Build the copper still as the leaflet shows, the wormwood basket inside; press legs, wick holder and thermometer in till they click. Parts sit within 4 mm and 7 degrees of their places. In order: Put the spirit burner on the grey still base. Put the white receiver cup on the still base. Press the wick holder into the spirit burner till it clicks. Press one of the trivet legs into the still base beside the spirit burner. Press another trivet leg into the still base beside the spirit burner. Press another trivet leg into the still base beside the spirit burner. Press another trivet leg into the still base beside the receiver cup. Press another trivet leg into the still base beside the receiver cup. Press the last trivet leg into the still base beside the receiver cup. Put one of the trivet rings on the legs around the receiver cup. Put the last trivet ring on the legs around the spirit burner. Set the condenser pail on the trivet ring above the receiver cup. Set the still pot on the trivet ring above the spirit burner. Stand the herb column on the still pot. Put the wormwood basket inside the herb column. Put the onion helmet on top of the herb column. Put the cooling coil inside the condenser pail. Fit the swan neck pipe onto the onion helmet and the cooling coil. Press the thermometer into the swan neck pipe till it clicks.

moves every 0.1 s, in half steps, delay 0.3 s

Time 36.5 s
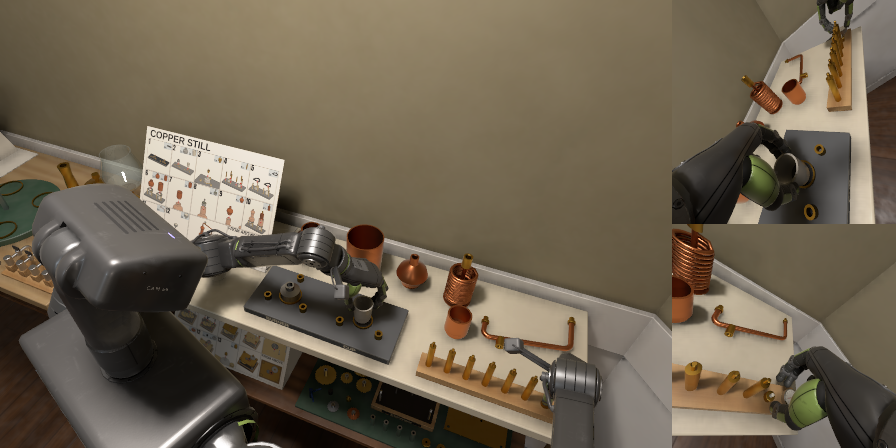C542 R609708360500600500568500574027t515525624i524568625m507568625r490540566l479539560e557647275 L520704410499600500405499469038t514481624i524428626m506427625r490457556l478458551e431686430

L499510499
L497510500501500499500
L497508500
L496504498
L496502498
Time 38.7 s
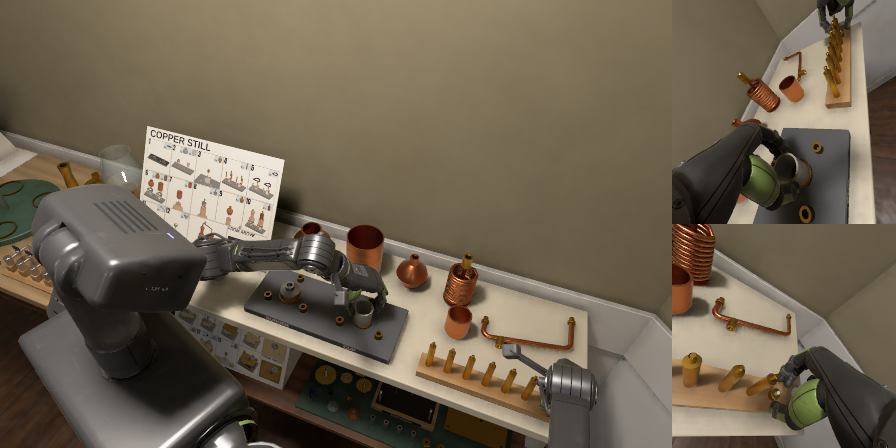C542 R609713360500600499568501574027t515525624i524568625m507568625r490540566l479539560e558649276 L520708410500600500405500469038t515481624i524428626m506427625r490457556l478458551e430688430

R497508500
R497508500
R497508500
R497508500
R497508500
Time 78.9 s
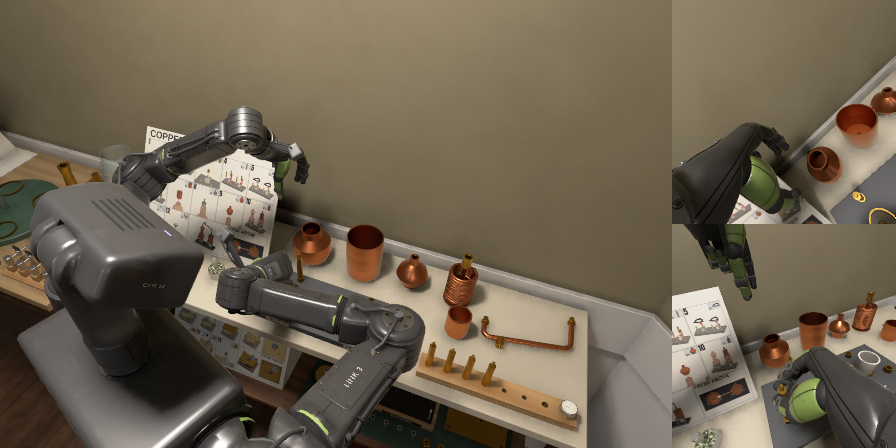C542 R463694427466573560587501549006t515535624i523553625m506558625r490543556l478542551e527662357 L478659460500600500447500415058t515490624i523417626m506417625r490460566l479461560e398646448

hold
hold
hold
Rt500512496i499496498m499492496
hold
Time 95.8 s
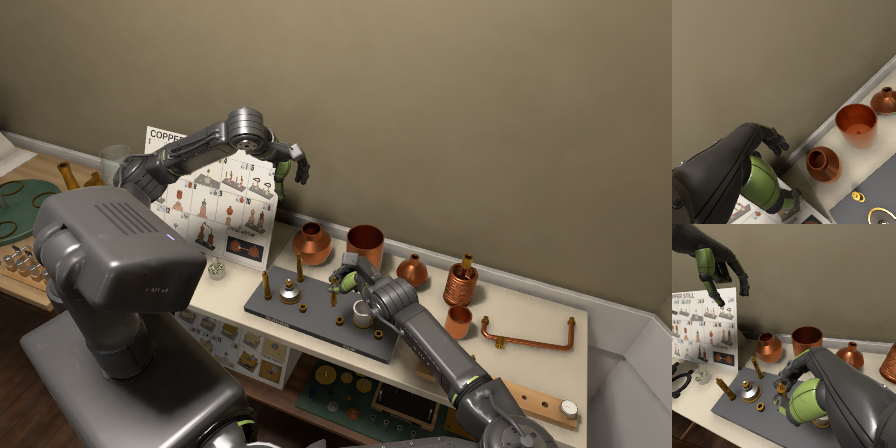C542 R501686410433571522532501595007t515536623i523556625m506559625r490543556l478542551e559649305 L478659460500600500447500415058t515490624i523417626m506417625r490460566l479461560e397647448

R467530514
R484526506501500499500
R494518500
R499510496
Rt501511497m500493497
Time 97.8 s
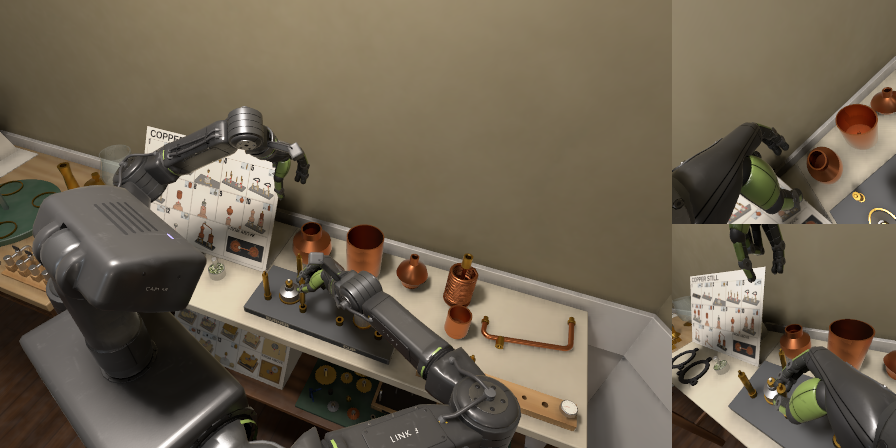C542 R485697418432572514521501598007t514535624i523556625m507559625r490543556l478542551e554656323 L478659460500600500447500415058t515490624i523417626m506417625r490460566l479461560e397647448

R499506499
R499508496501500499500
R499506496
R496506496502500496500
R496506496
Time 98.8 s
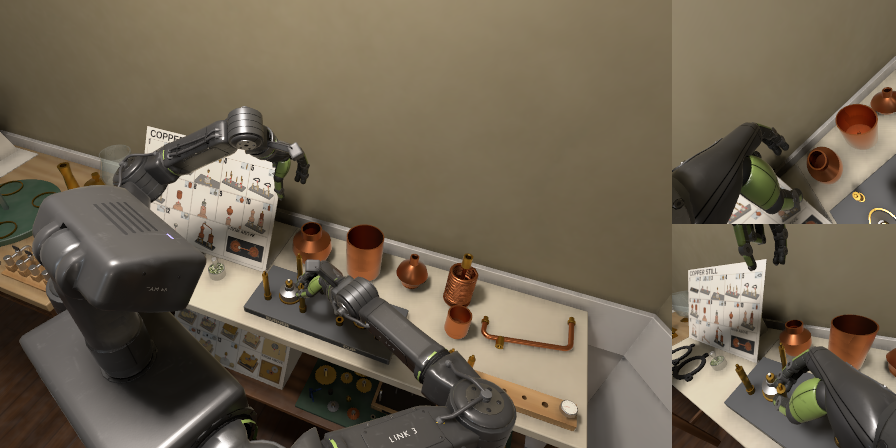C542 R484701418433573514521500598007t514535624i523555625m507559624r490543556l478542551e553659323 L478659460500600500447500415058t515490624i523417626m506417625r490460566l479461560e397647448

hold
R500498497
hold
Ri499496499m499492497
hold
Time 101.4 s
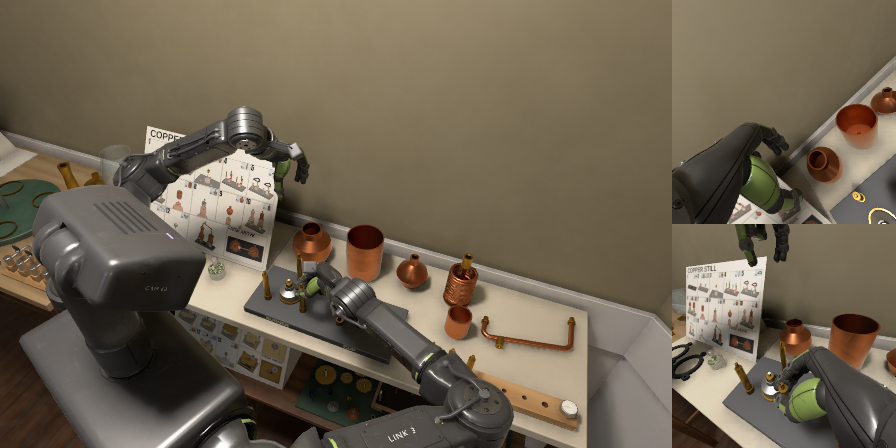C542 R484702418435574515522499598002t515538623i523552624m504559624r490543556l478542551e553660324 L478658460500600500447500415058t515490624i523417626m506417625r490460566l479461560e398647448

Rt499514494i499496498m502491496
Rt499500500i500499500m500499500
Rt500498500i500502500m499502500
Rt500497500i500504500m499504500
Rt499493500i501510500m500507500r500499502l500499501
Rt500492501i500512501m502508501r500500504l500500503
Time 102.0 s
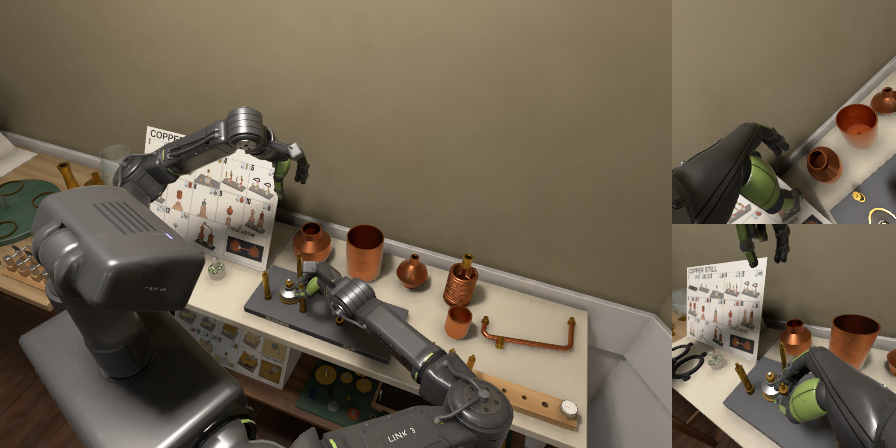C542 R484702418434574515522499598006t515536624i523553624m503560624r490543556l478542551e553660324 L478659460500600500447500415058t515490624i523417626m506417625r490460566l479461560e398647448

Ri500510501m503503501r500499504l500498505
Rt500498501i500504501m503499501r500497504l500499503
R497490497r500497504l501498504
R499478496r500499505
R505460493501500501500l501499503
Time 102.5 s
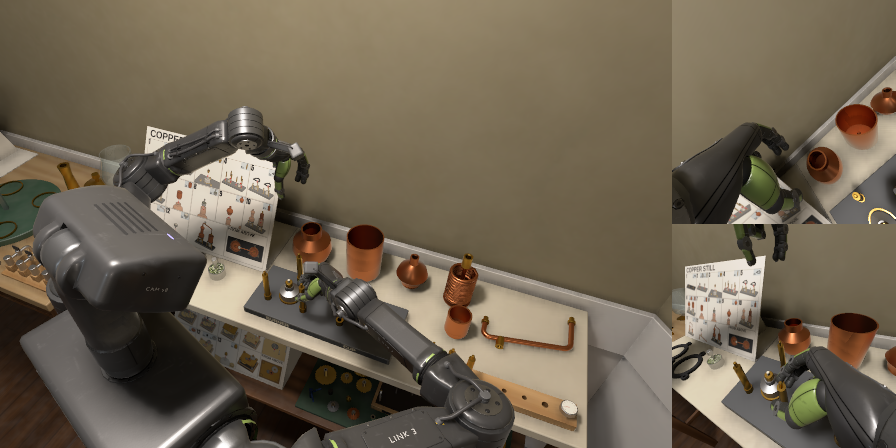C542 R484703418435574515522500598024t515527625i523567625m506567625r490541561l478540556e553660324 L478659460500600500447500415058t515490624i523417626m506417625r490460566l479461560e398647448

R515444489
R535444479
R564458466500504500500
R584476455501510501500
R591486448501520501500
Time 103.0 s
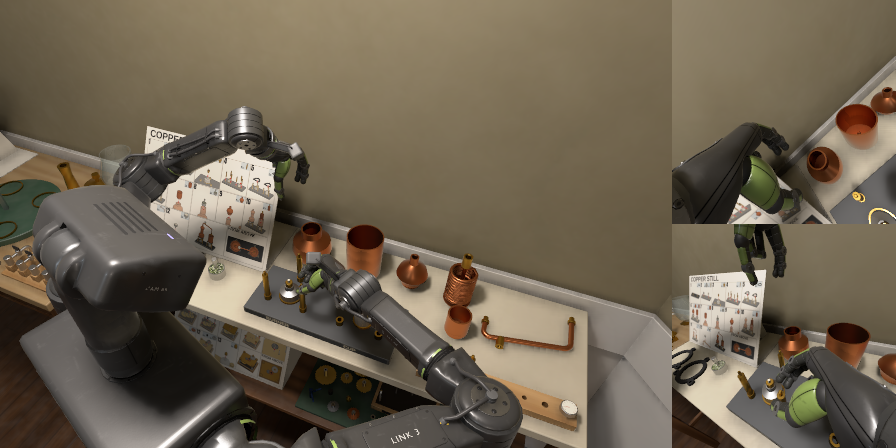C542 R487693417434574515522499598023t515528625i523566625m506566625r490540566l479539559e554655322 L478659460500600500447500415058t515490624i523417626m506417625r490460566l479461560e397647448

R591492448503526503500e513494409
R588494451503526503500
R587496452500526503500
R588498451500528503500
R588498451501528504500
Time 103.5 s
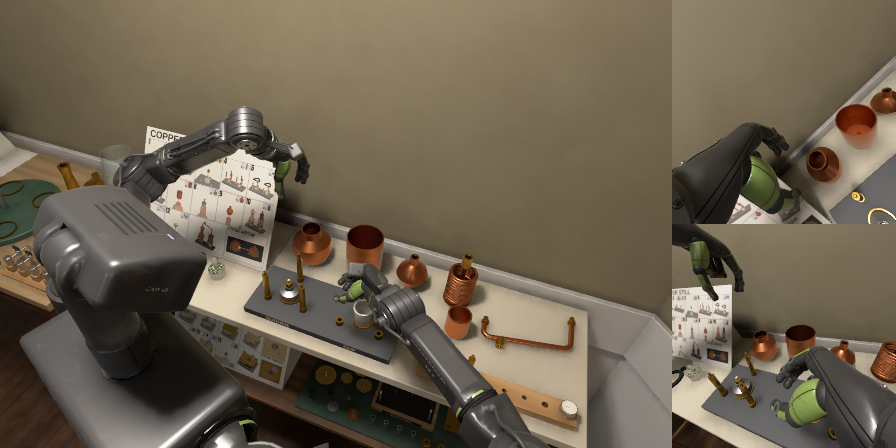C542 R510688406437572527538498593023t515528625i523566625m506566625r490540566l479539559e560651301 L478658460500600500447500415058t515490624i523417626m506417625r490460566l479461560e397647448

R588498451503526503500
R588500454503526503500
R588502454500528503500
R587502452500528503500
R587502452503528503500
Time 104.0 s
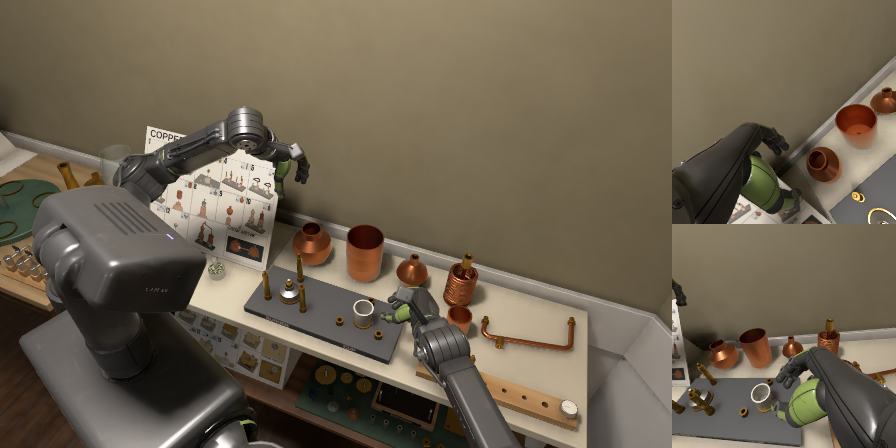C542 R537688392444570545562499579023t515528625i523566625m506566625r490540566l479539559e557651275 L478658459500600500447500415058t515490624i523417626m506417625r490460566l479461560e397647448

R587504452503526503500
R585508454501522501500e486492464
R579514459501516501500
R571520464500508500500
R549524474
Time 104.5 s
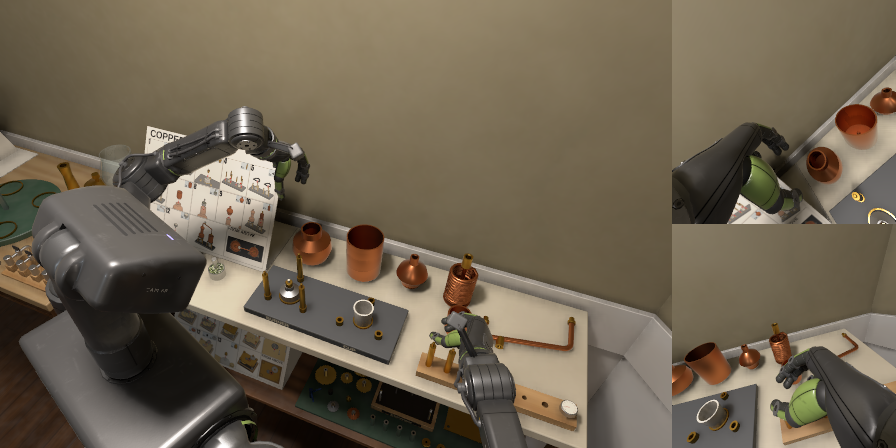C542 R559689381454568557578500563023t515528625i523566625m506566625r490540566l479539559e553651263 L478658459500600500447500415058t515490624i523417626m506417625r490460566l479461560e397647448

R525522485
R509514495
hold
R497500500
hold
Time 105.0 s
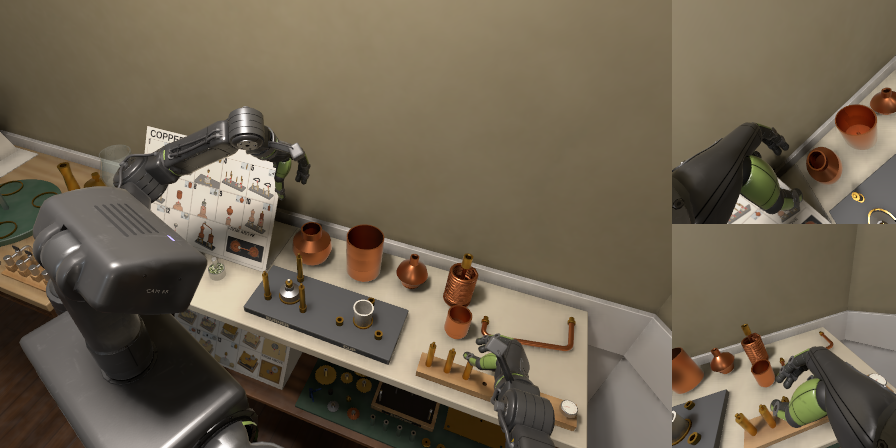C542 R573696374457568560581500559023t515528625i523566625m506566625r490540566l479539559e552651259 L478658459500600500447500415058t515490624i523417626m506417625r490460566l479461560e398647448

hold
R497496500
hold
hold
hold
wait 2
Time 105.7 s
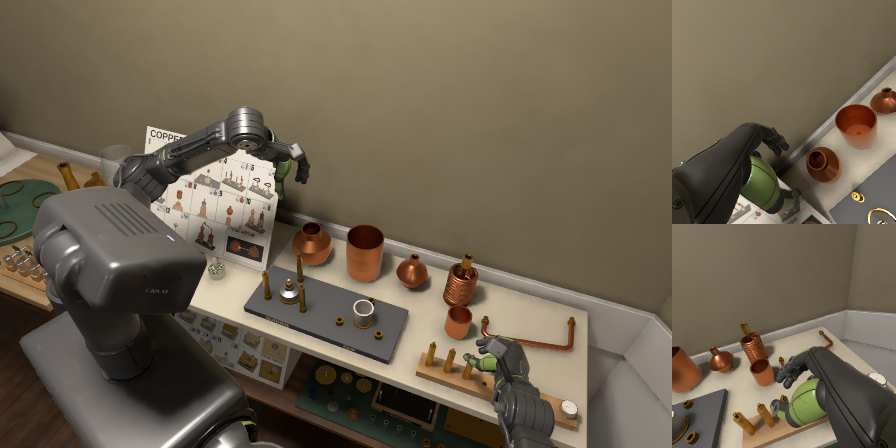C542 R573696374457568560581500558023t515528625i523566625m506566625r490540566l479539559e552651259 L478658459500600500447500415058t515490624i523417626m506417625r490460566l479461560e398647448

R496498501
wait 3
R497504500
R499514499500502503500
R500530500
R499538501
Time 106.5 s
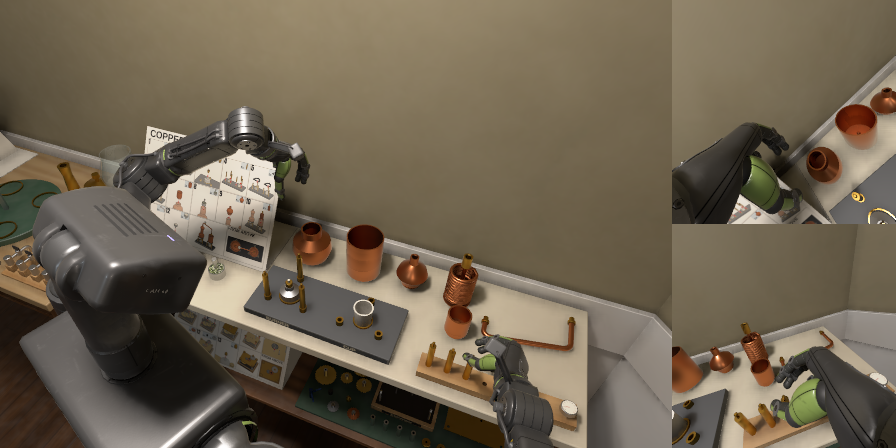C542 R573696374457568560581500558023t515528625i523566625m506566625r490540566l479539559e552651259 L478658459500600500447500415058t515490624i523417626m506417625r490460566l479461560e398647448

R497534500
R497520500
R499508499
hold
hold
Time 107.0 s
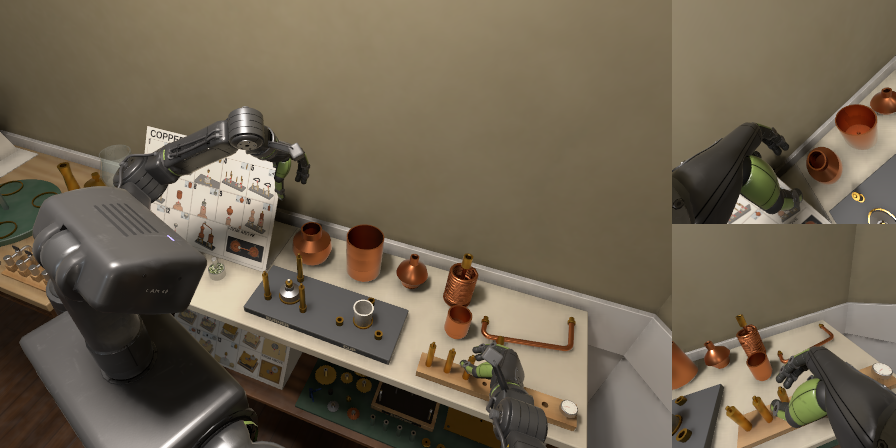C542 R573704374457567560582501558023t515528625i523566625m506566625r490540566l479539559e552653261 L478659460500600500447500415058t515490624i523417626m506417625r490460566l479461560e398647448

R497498500t500507500i500495500m500495500
hold
Rt500507500i500495500m500494500
Rt500506500i500495500m500494500
Rt500501499i500495500m500499499
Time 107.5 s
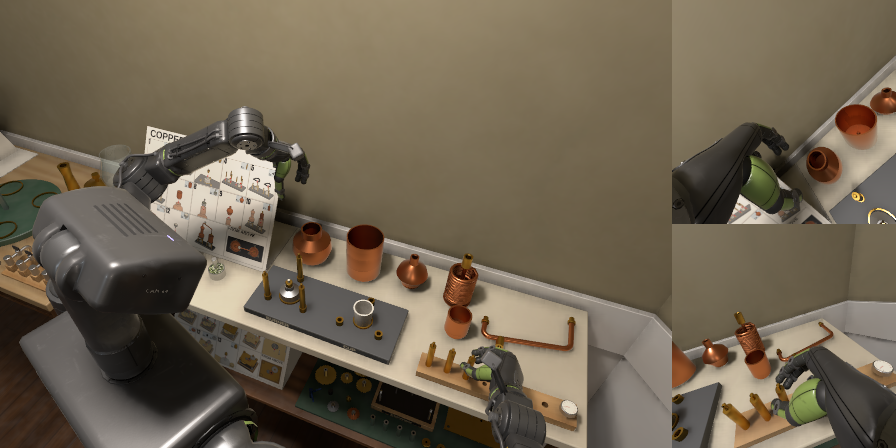C542 R573705374457567560582501558017t515531625i523564625m506563626r490540566l479539559e552654261 L478658459500600500447500415058t515490624i523417626m506417625r490460566l479461560e398647448

Rt500501499i500495500m500500499
Ri500494500
Rt501509498i500498499m500496499
Rt502515496i499497498m500493498r500500497l500501498
Rl501500497
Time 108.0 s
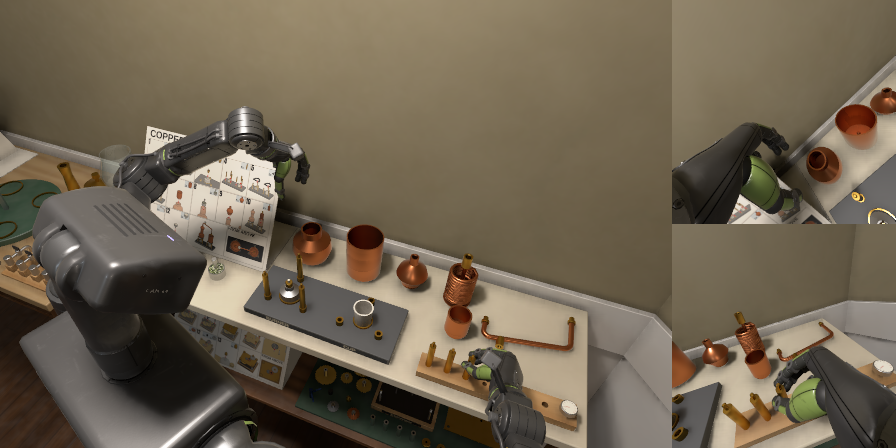C542 R573705374457567560582501558010t515534625i524557626m506560625r490540566l479539559e552654261 L478658459500600500447500415058t515490624i523417626m506417625r490460566l479461560e398647448

Rt501512496i499496498r500500497l501500497
Rt501511497i499495498m499493497r500500497l501500498
Rr500500497l500500498
Rr500500497l500500498
hold
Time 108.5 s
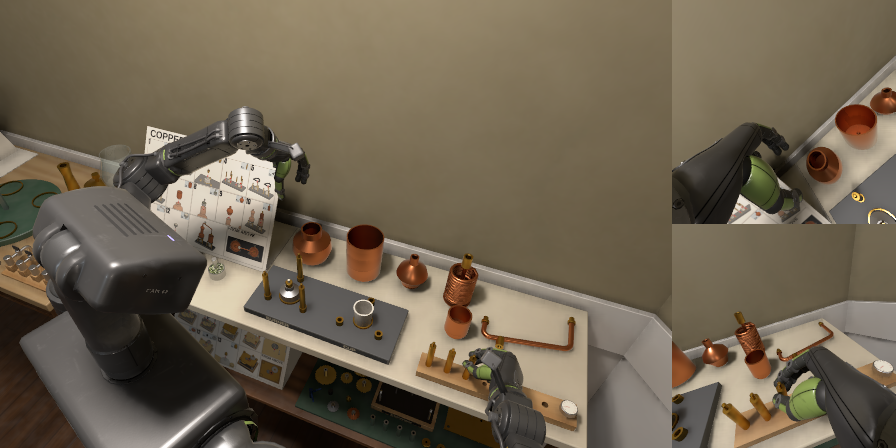C542 R573705374457567560582501558007t515537625i524557625m507560626r490540562l479539556e552654261 L478658459500600500447500415058t515490624i523417626m506417625r490460566l479461560e398647448

R497496500r500501497l500501498
R497486500
R496472498
R496446498m500493497r500501499l500501498
R497422500
R497406500t501512496i499495498m500492497r499501499
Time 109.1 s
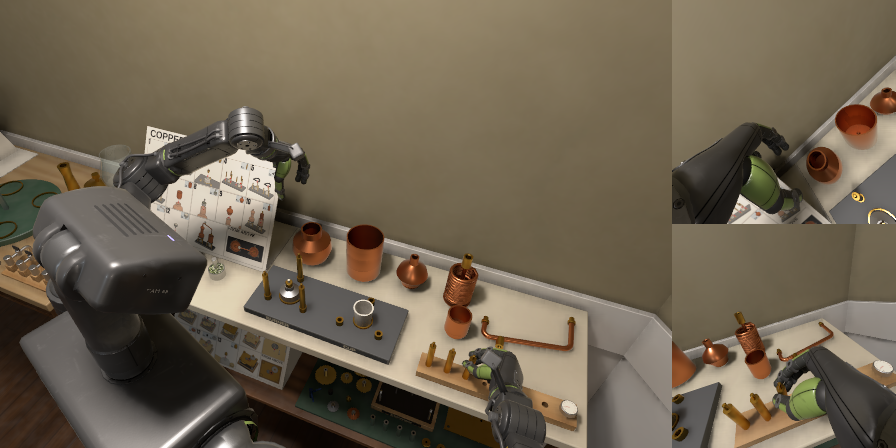C542 R573704374457567560582501558007t515537625i524557625m506560626r490540558l479540553e552653261 L478658459500600500447500415058t515490624i523417626m506417625r490460566l479461560e398647448

R493402504t501514495i499494498m499491496r499501499l500501499
R475410520500496500500t501515495e508478512
R457430539499494499500r500501499e516482529
R444466557499490499500e522490548
R435502568499486499500e525500559
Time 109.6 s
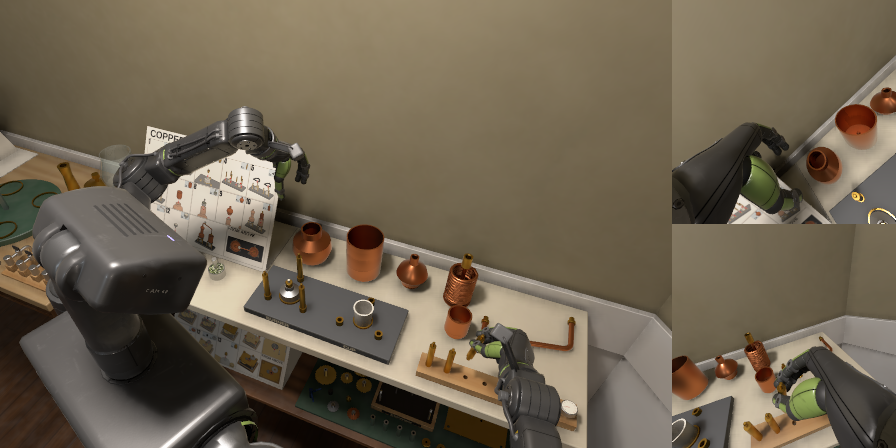C542 R572682375457567560582501558006t515537625i524557625m506560626r490542556l478542551e552648259 L478658459500600500447500415058t515490624i523417626m506417625r490460566l479461560e398647448

R431520572499486499500e524502567
R429526571499486499500e521504570
R429526568497486497500
R431528570497486497500
R431528570499486499500
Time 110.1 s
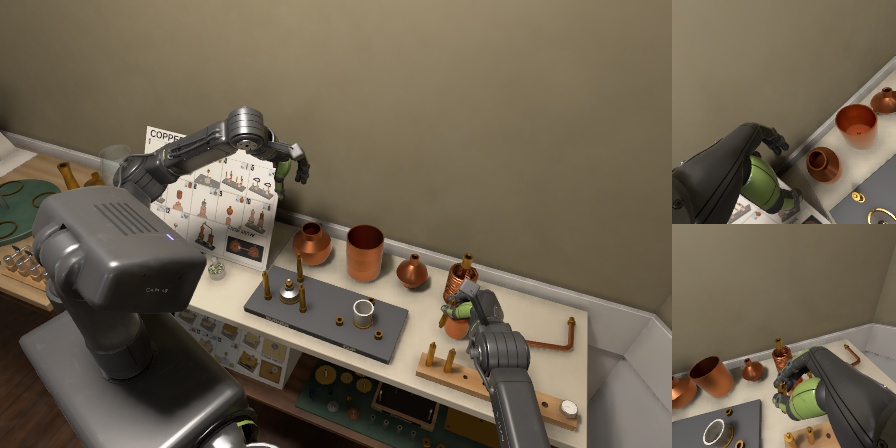C542 R556679392451569554575501566006t515537625i524556625m506560625r490543556l478542550e558647275 L478659460500600500447500415058t515490624i523417626m506417625r490460566l479461560e398647448

R432528568500486497500
R434528567500486497500
R437526564499488499500
R446526553499490499500e493510572
R457524539499494499500
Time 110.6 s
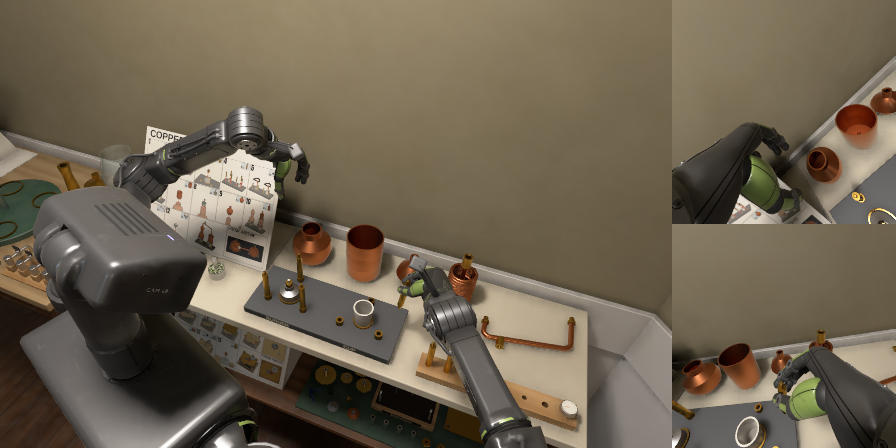C542 R539687409446571546566501575006t515537625i524556625m506560625r490543556l478542550e560650292 L478658460500600500447500415058t515490624i523417626m506417625r490460566l479461560e398647448

R474520524t500514495m500490496
R485518511
R494512503
R497506500
hold
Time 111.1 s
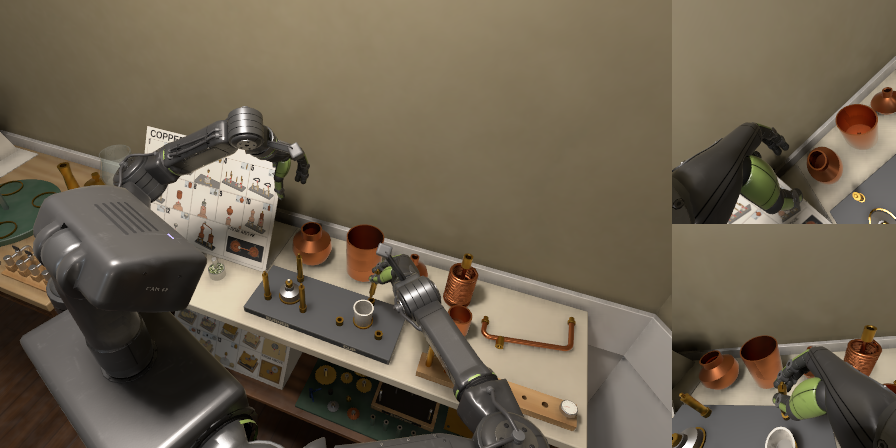C542 R526694422444572541560502580006t515537625i524556625m506560625r490543556l478542550e558654309 L478659460500600500447500415058t515490624i523417626m506417625r490460566l479461560e397647448

hold
hold
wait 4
R502498496
hold
Rm500489495
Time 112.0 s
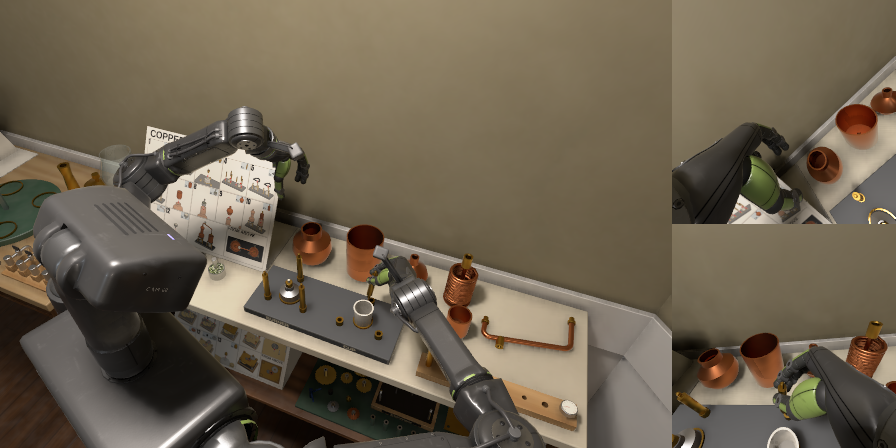C542 R526696423444572541560501580006t515537625i524556625m506560626r490543556l478542550e558655310 L478659460500600500447500415058t515490624i523417626m506417625r490460566l479461560e397647448

hold
hold
R496498496500500494500
R494496497500500492500
R492496497500500489500
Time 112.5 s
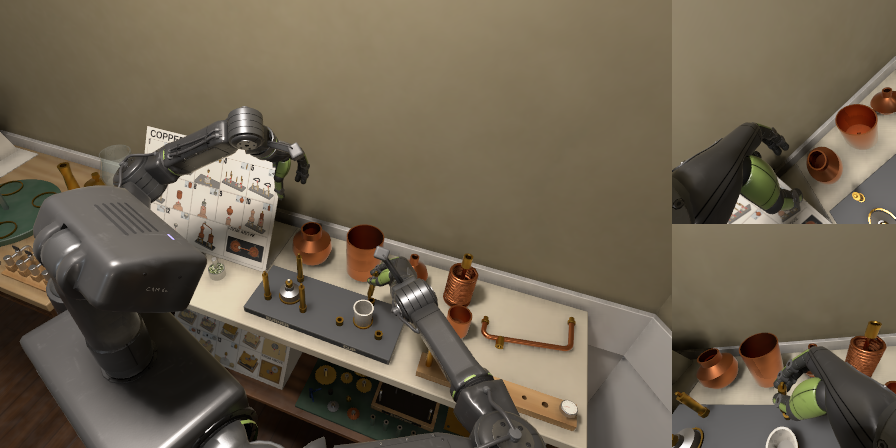C542 R526696423444572541560501580006t515537625i524556625m507560626r490543556l478542550e558655309 L478659460500600500447500415058t515490624i523417626m506417625r490460566l479461560e397647448

R493496498501500486500
R494498497
R497498497500500494500
hold
hold
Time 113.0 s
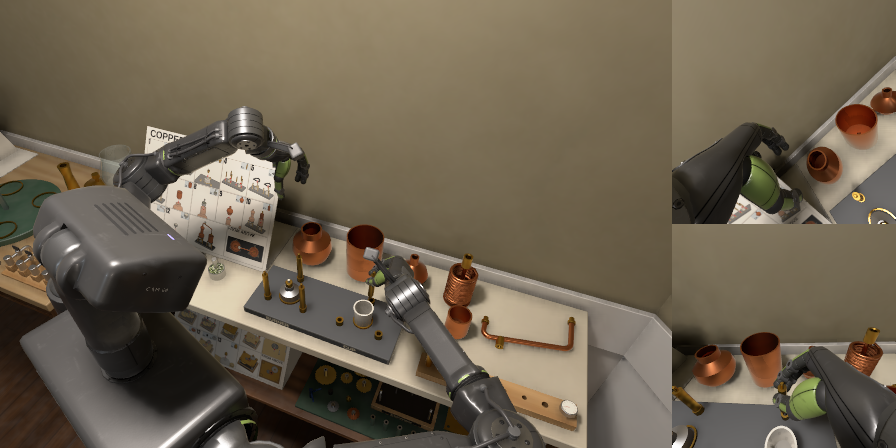C542 R525697423451577541560496580006t515537625i524556625m507560626r490543556l478542550e558655310 L478659460500600500447500415058t515490624i523417626m506417625r490460566l479461560e397647448

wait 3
R500498497
R502502496
R502506496
R500508497
R497508500499500499500
R496506501496500496500
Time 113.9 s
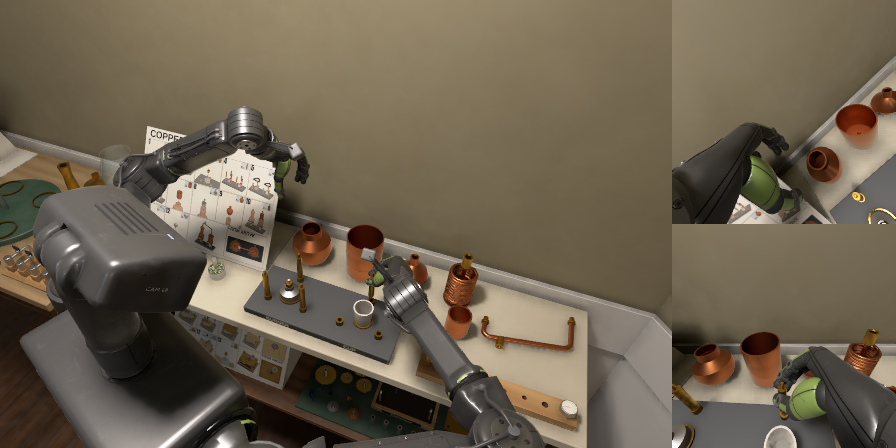C542 R525697422452577541560495580006t515537625i524556625m507560626r490543556l478542550e558655310 L478659460500600500447500415058t515490624i523417626m506417625r490460566l479461560e397647448

R496506501496500496500
R497506500
R497510497
R499508496
R499504496
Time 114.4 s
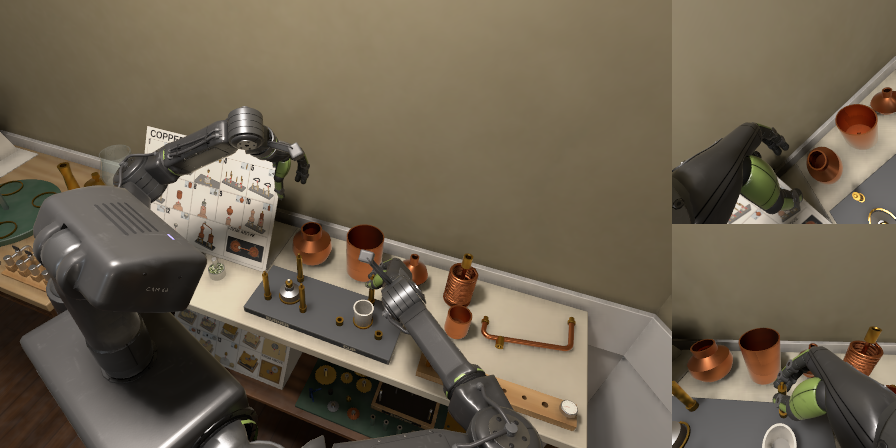C542 R525700423453579539560495580006t515537625i524556625m507560626r490543556l478542550e558656312 L478659460500600500447500415058t515490624i523417626m506417625r490460566l479461560e397647448

R499502499
hold
Rt500513496m499488494
hold
R500498497
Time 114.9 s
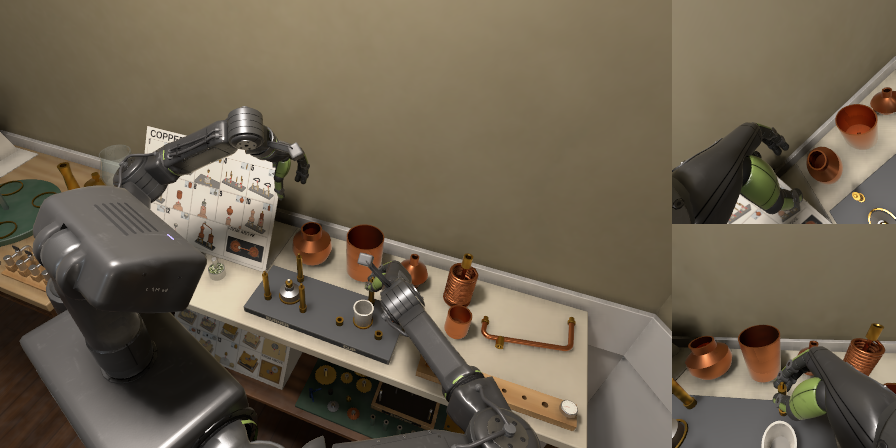C542 R525702423454579539559495580005t515537625i524556625m507560626r490543556l478542550e557657312 L478658460500600500447500415058t515490624i523417626m506417625r490460566l479461560e397647448

hold
hold
hold
hold
hold
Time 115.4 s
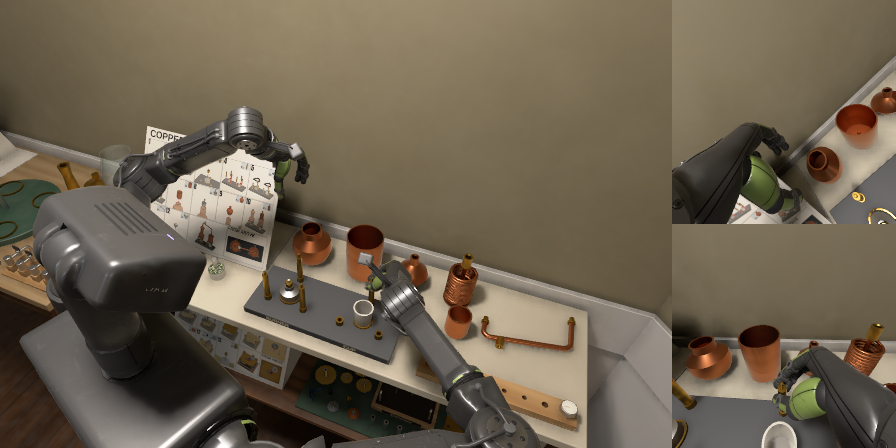C542 R525701423454579539559495580006t515537625i524555625m507559625r490543556l478542550e557657312 L478659460500600500447500415058t515490624i523417626m506417625r490460566l479461560e398647448

R497498497t501522491i498493497m499485492r500500501l501500501
Rt502532485i497488495m498481490
R499504499
R499510499499500499500r500501499
R497516497t503532485m494481490
R499522496
R500522497
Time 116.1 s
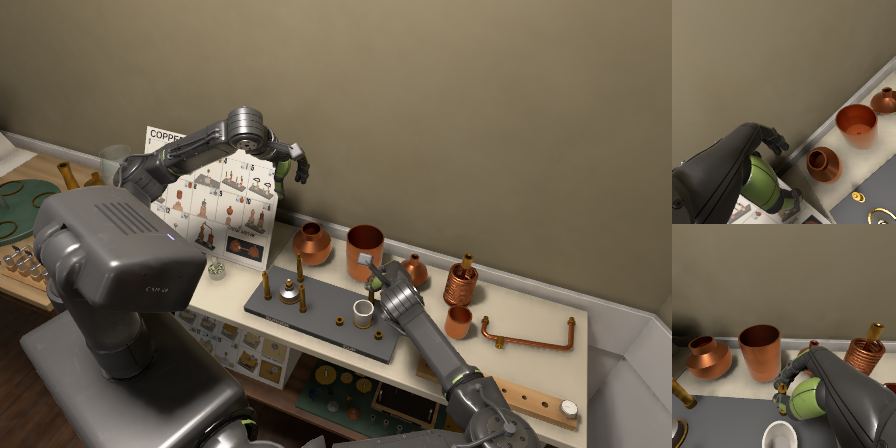C542 R525702423453579539559495580004t515537625i523554624m511559625r490542557l479542551e557657312 L478659460500600500447500415058t515490624i523417626m506417625r490460566l479461560e398647448

R500518497
R499506496
R497494494
R497494494499500501500t501531485i498490496m494480489
R497494494
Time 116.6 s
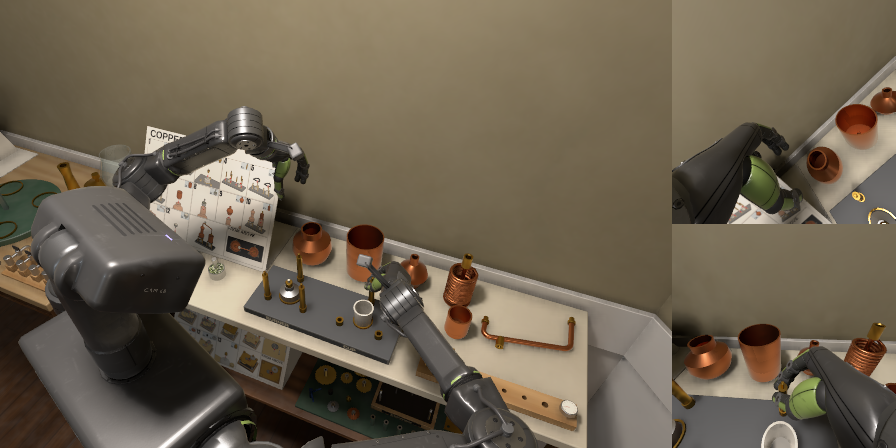C542 R525702423454580539559495580003t517538624i523554624m511559624r490543556l479542551e557658312 L478659460500600500447500415058t515490624i523417626m506417625r490460566l479461560e398647448

hold
hold
R499496496
hold
hold
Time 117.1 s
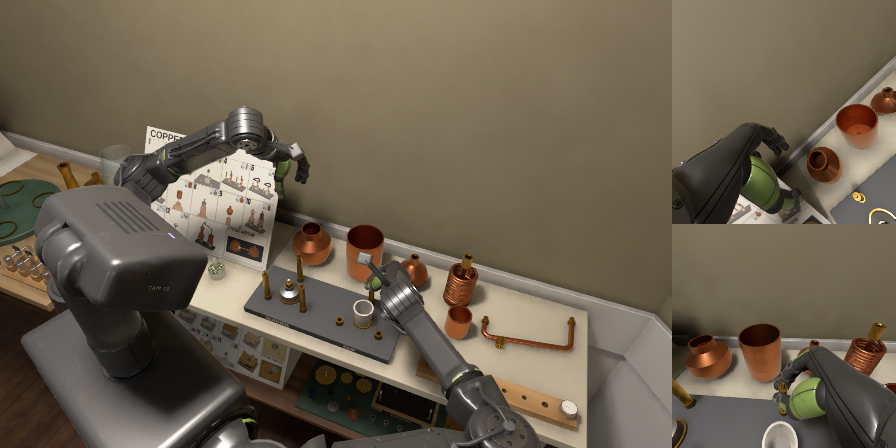C542 R525702423454580538559496580003t516538624i523554624m509559625r490543556l479542551e557657312 L478659460500600500447500415058t515490624i523417626m506417625r490460566l479461560e397647448

hold
Rt502527488i499492497m496482490
Rt500512496i500497499m498492497
Rt500499500i500501500m500501500
Rt500497500i500503500m500502500
Rt500495500i500504500m501504500
R500498497t500490500i500509500m500507500r500498503l500498502
Rt500492500i500510500m499507500r500499503l500499503
Rt500496500i500506500m497503500r500498506l501498506
Rm497498500r500500504l500499504
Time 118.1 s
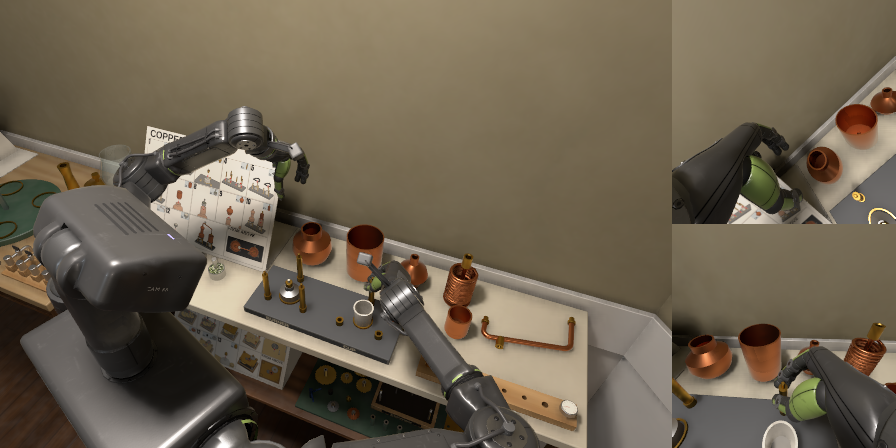C542 R525702423454580538559496580010t516535625i523558625m509563625r490543556l479542551e557657312 L478658460500600500447500415058t515490624i523417626m506417625r490460566l479461560e397647448

R499486499r500500502l500500503
R499470496r500500502l500500502
R502446487i500500501
R504428477499500499500r500500502
R507436469492502491500r500500502l500500501
